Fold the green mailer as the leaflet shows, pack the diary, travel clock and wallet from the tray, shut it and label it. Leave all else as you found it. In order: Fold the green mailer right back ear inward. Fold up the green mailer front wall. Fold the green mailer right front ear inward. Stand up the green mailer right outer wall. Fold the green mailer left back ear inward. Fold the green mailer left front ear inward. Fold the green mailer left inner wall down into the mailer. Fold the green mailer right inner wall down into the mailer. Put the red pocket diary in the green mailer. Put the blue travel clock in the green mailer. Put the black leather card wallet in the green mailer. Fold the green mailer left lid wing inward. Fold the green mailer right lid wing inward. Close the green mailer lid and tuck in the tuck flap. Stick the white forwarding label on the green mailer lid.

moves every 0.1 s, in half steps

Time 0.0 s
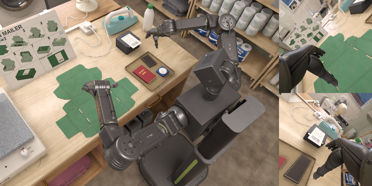C556 R538736502500600500441500581081t513490603i518589604m503590605r489590602l476588586e628686488 L462734403500600500559500419080t513510603i518411604m503410605r489410602l476412586e499687312

R502498500 L502498498
R502496498 L502494498
R502486498e498488500 L502486498e498488502
R504474499e500476500 L504474501e498474502
R504458501e500460500 L504458501e498458502
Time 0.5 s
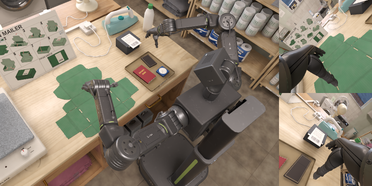C556 R538734502500600500441500581081t513490603i518589604m503590605r489590602l476588586e628684487 L462733403500600500559500419080t513510603i518411604m503410605r489410602l476412586e499686312

R504444501e500450500 L504444501e498450502
R502432500e500442498 L504430499e500444502
R502432498e498442500 L502432498e500442502
R502438498e498442500 L502436498e500442502
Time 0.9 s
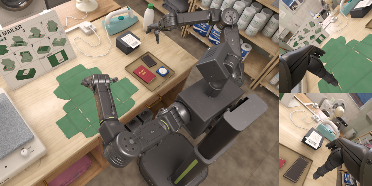C556 R538725502500600500441500581081t513490603i518589604m503590605r489590602l476588586e628676487 L462723403500600500559500419080t513510603i518411604m503410605r489410602l476412586e499677312

R504442499e500444500 L502442498e498444502
R504444501e500444500 L502442500e498444502
R504444501e500446502 L502444500e498444502
R502444500e498444502 L502442498e498444502
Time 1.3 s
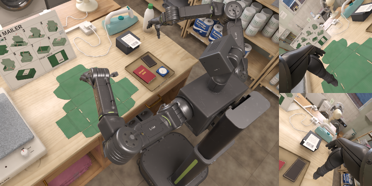C556 R538716502500600500441500581081t513490603i518589604m503590605r489590602l476588586e628667487 L462714403500600500559500419080t513510603i518411604m503410605r489410602l476412586e499668312

R502442500e498444502 L504442499e498442502
R502438498e498442500 L504438499e500440502
R504442499e500444500 L504442499e498442502
R504442499e500444500 L502440498e498442502
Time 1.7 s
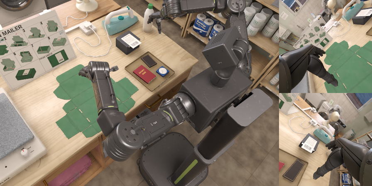C556 R538707502500600500441500581081t513490603i518589604m503590605r489590602l476588586e628657487 L462705403500600500559500419080t513510603i518411604m503410605r489410602l476412586e499659312

R504442501e500444500 L502442498e498444502
R502444500e498444500 L502442500e498444502
R502442500e498444500 L504442501e498444502
R502444498e498444500 L504444501e498444502
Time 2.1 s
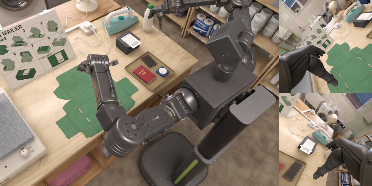C556 R538698503500600500441500581081t513490603i518589604m503590605r489590602l476588586e628648487 L462696403500600500559500419080t513510603i518411604m503410605r489410602l476412586e499650312

R504450499e500448502 L504450499e498444502
R504462499e498454504 L502462498e498450502
R504476499 L502476498
hold
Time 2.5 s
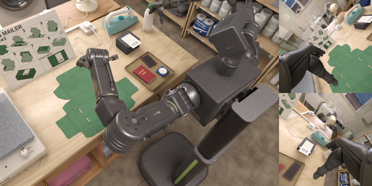C556 R538691502500600500441500581081t513490603i518589604m503590605r489590602l476588586e628641488 L462689403500600500559500419080t513510603i518411604m503410605r489410602l476412586e499642312

hold
hold
hold
L504496499 B498504502
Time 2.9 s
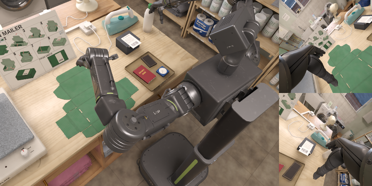C556 R538691502500600500441500581081t513490603i518589604m503590605r489590602l476588586e628640488 L462689403500600500559500419080t513510603i518411604m503410605r489410602l476412586e499642312

B493513506
B486525512
B479535517
B474544522
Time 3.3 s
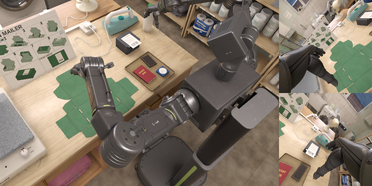C556 R529691489500600499438500579081t513490603i518589604m503590605r489590602l476588586e621640479 L457689387500600500562500421080t513510603i518411604m503410605r489410602l476412586e497641300

B470551525
B467556528
B465559529
B465559529
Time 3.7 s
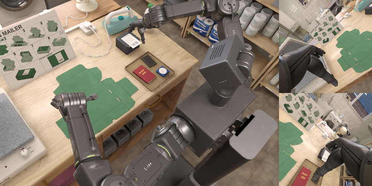C556 R509691458500600500432500574081t513490603i518589604m503590605r489590602l476588586e603640457 L445689350500600500568500426080t513510603i518411604m503410605r489410602l476412586e493641269

B467556528
B470551526
R505500505 B474545522
B479536518
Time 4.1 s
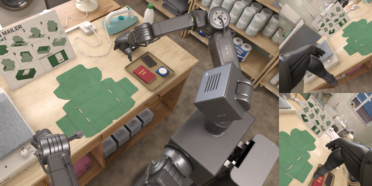C556 R494690429500600500428500569081t513490603i518589604m503590605r489590602l476588586e587640434 L438689317500600500573500431080t513510603i518411604m503410605r489410602l476412586e492641238

B485526513
B491515508
hold
hold
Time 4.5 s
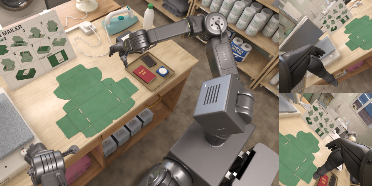C556 R491691421500600500426500567081t513490603i518589604m503590605r489590602l476588586e582641426 L437689308500600500574500433080t513510603i518411604m503410605r489410602l476412586e492641228

hold
hold
hold
hold
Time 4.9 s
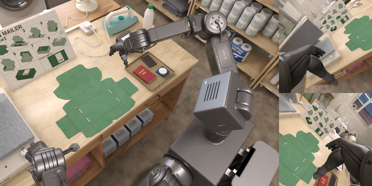C556 R491691422500600500426500567081t513490603i518589604m503590605r489590602l476588586e582640426 L437689309500600500574500433080t513510603i518411604m503410605r489410602l476412586e492642228

hold
hold
hold
Rt503501501i500502499
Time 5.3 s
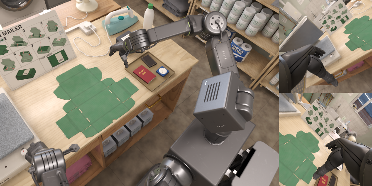C556 R491691422500600500426500567081t513490603i518589604m503590605r489590602l476588586e582640426 L437689309500600500574500433080t513510603i518411604m503410605r489410602l476412586e492641228

Rt526517502i501508496m500506499r500502499
Rt547543492i503521488m500515496r499510496l498503498
Rt546566476i504528481m500529488r498517493l495508494
Rt518576462i504524481m500529486r496527483l492513489
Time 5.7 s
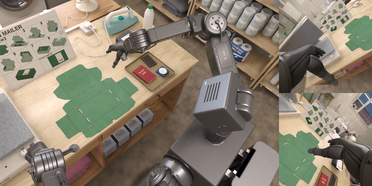C556 R491691422500600500426500567059t565539591i521611592m503612598r488603597l474591584e582640426 L437689309500600500574500433080t513510603i518411604m503410605r489410602l476412586e492641228

Rt492559466m500519488l492514486
Rm500509492l494509490
Rt488512494i500502497m501504495r500502498l498502497
Rt493501503i501496504m500485510r500494506l499501498
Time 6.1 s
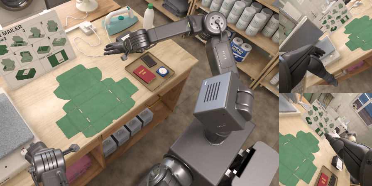C556 R491691422500600500426500567024t552584564i522616586m504626588r486619585l468600576e582640426 L437689309500600500574500433080t513510603i518411604m503410605r489410602l476412586e492641228

Rt492493510i502487510m501442517r502459518l501484510
Rt487487513i502484511m501413489r505422501l508449509
Rt481485512i502485509m501429457r506422462l514432483
Rt484490506i501490505m501465450r504454448l511450461
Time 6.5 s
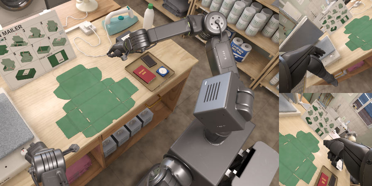C556 R491691422500600500426500567000t534571579i524596601m505536571r491533574l476537576e582640426 L437689309500600500574500433080t513510603i518411604m503410605r489410602l476412586e492641228

Rl507482462
Rt496497500l503500481
Ri500500499r500501496l501501494
Rt500498499
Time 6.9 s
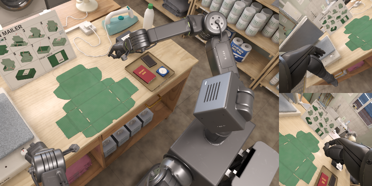C556 R491691422500600500426500567000t528567579i524590604m505534554r492532550l482532546e582640426 L437689309500600500574500433080t513510603i518411604m503410605r489410602l476412586e492641228

Rt500499499 Li499500500m500510501r500506501l500501500
Rt500499500 Li497500500m500537490r500528499l501515506
Li496500500m501550470r501552479l504541500
Li496500500m502538462r502548457l506553479
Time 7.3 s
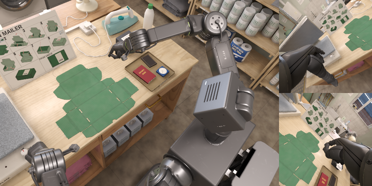C556 R491691422500600500426500567000t528566579i524589604m505534554r492532550l482532546e582640426 L437689309500600500574500433065t513510603i514411604m504455587r492452593l479441591e492641228

Lm502517470r500527459l504537462
Lr500505475l501515465
Lm500502494r501500491l500500483
Lm500500496l501500497
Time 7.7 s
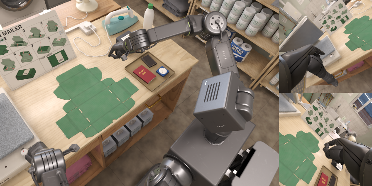C556 R491691422500600500426500567000t528566579i524589604m505534554r492532550l482532546e582640426 L437689309500600500574500433060t513511603i513412604m505464565r491466557l481467552e492641228

R502500498 Lm500500497l501500498
R501502490494500501500 Lr500500499
R495510475481500506500
R490516454464500510500
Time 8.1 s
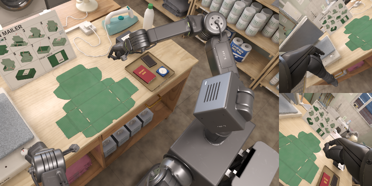C556 R490691419499600495426503567000t528566579i524589604m505534554r492532550l482532546e582641426 L437689309500600500574500433060t513511603i513412604m505463562r491467556l482468551e492641228

R484520433446502513500e496528514
R479516411428504515500e496536518
R476506390409506516500e495544520
R472486375391510520500e497556524
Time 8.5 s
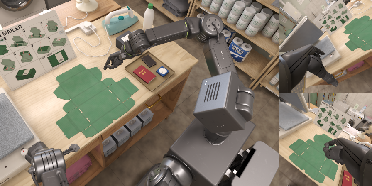C556 R486694404491590458427523564000t528566580i524589604m505534554r492532550l482532546e581646428 L437689309500600500574500433060t513511603i513412604m505463562r491467556l482468551e492641228

R470462371372518522500e499566526
R467430381356526520500e501572526
R464398405342534518500e505580527
R461368445329544512500e507586525
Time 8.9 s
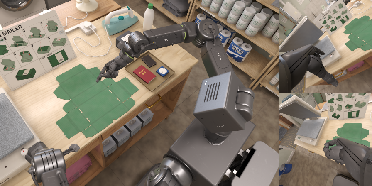C556 R480682384474535410430557542000t528566580i524589604m505534554r492532550l482532546e581656432 L437689309500600500574500433060t513511603i513412604m505463562r491467556l482468551e492641228

R460352499318552507500e513594524
R460350559307558499500e521602523
R464370624300564490500e528606520
R472404672297564480500e528602516
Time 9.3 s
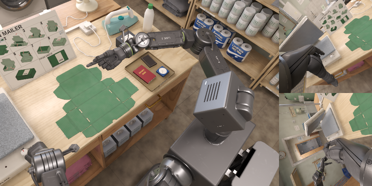C556 R472656393446447435436576490000t528566580i524589604m505534554r492532550l482532546e584670436 L437689309500600500574500433060t513511603i513412604m505463562r491467556l482468551e492641228

R484446689298554468500e525596507
R494484675303540462500e524584505
R501516649308526459500
R507550620312514456500
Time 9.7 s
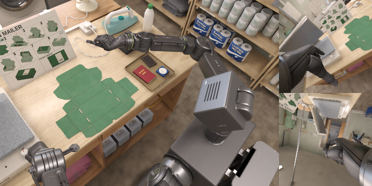C556 R469652422427435520441546433000t528566580i524589604m505534554r492532550l482532546e588683437 L437689309500600500574500433060t513511603i513412604m505463562r491467556l482468551e492641228

R512576592319504452500e517562496
R516610567319498446500e515568492
R507678541313500433500e504590482
R504750517311506421500e492618467
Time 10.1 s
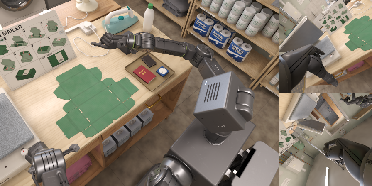C556 R470674435417504555445483418000t528566580i524589604m505534554r492532550l482532546e590693436 L437689309500600500574500433060t513511603i513412604m505463562r491467556l482468551e492642228

R517802510322518410500e493628457
R553808525353530406500e510620455
R593784542387534405500e527598459
R623744546415532410500e539578465
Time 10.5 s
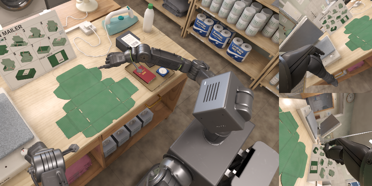C556 R479724439446579530419463454000t528566580i524589604m505534554r492532550l482532546e591712429 L437689309500600500574500433060t513511603i513412604m505463562r491467556l482468551e492642228

R633702535432526421500e538560469
R626664520444522432500e536546474
R610628508455516444500e529536478
R589594501465512457500e522526483
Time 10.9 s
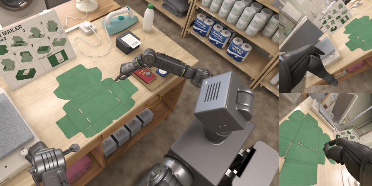C556 R499751441481598506405484473000t528566580i524589604m505534554r492532550l482532546e598721424 L437689309500600500574500433060t513511603i513412604m505463562r491467556l482468551e492641228

R563560500476508471500e513516490
R538532499e507508495
R518512500495502491500
hold
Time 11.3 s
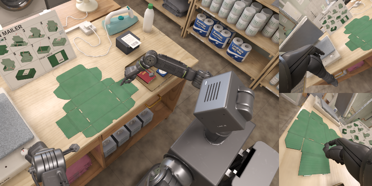C556 R506757441491600498403491477000t528566580i524589604m505534554r492532550l482532546e600723423 L437689309500600500574500433060t513511603i513412604m505463562r491467556l482468551e492641228

hold
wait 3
R504498499
hold
hold
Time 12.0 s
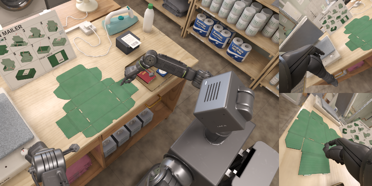C556 R506757441492600498403492477000t528566580i524589604m505534554r492532550l482532546e600723423 L437689309500600500574500433060t513511603i513412604m505463562r491467556l482468551e492641228

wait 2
L502500498
L496504498502500498500
L484514496506498499500e485530494
L470526496513498496500e471554490
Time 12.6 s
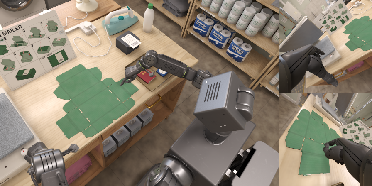C556 R506757441492600498403491477000t528566580i524589604m505534554r492532550l482532546e600723423 L436690309501600501574500433060t513511603i513412604m505463562r491467556l482468551e491642227

L458544499517498494500e459580489
L449562507519498490500e446602493
L443586521520500488500e435624506
L444608541520504486500e427644521
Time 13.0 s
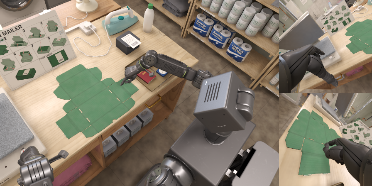C556 R506757440492600498403491477000t528566580i524589604m505534554r492532550l482532546e600723423 L429698310506599511575503434060t513511603i513412604m505463562r491467556l482468551e484657226

L451630566518508486500
L465646598516514486500e419664568
L485656635512520485500e421662597
L510658671507528489500e423650627
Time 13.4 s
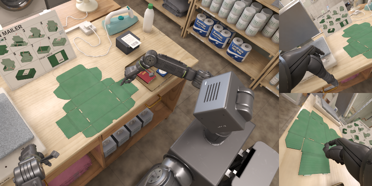C556 R506757440492600498403492477000t528566580i524589604m505534554r492532550l482532546e600723423 L422720323515597520571503429060t513511603i513412604m505463562r491467556l482468551e472682234

L539650701501536494500e429636658
L566636722496542501500e441614678
L591614732493548507500e455592692
L610592728492550515500e471568696
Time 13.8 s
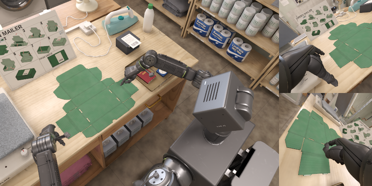C556 R506757441492600498403492477000t528566580i524589604m505534554r492532550l482532546e600723423 L429743355522596515554500416060t513511603i513412604m505463562r491467556l482468551e461701260

L619568715491552521500e485544694
L622550695491550525500e500528684
L617532670490546527500e511512667
L609520643492540527500e518502643
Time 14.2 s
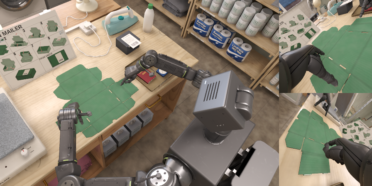C556 R506757441492600498403492477000t528566580i524589604m505534554r492532550l482532546e600723423 L447753387514599504529500404060t513511603i513412604m505463562r491467556l482468551e460707289

L590510613495534526500e519496617
L570504582497526522500e519496587
L548500553498518516500e515494558
hold
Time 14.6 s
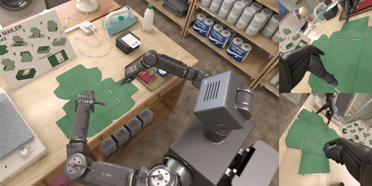C556 R506757441492600498403491477000t528566580i524589604m505534554r492532550l482532546e601723423 L459755403502600500513500401060t513511603i513412604m505463562r491467556l482468551e463707305

hold
hold
hold
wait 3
L502496496
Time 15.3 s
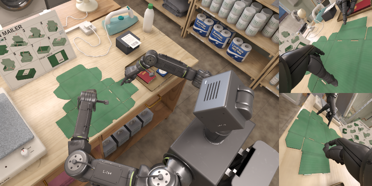C556 R506757441492600498403491477000t528566580i524589604m505534554r492532550l482532546e600723423 L460754404500600500512500401060t513511603i513412604m505463562r491467556l482468551e463706306

hold
hold
hold
hold
R504532499 L504534497
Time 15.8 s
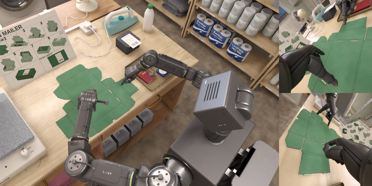C556 R506757441492600498403491477000t528566580i524589604m505534554r492532550l482532546e600723423 L460754404500600500512500401060t513511603i513412604m505463562r491467556l482468551e463706306

R506564497 L506566497
R506580497 L506580497
R506570497 L504570497
R504550497 L502550496502500502500
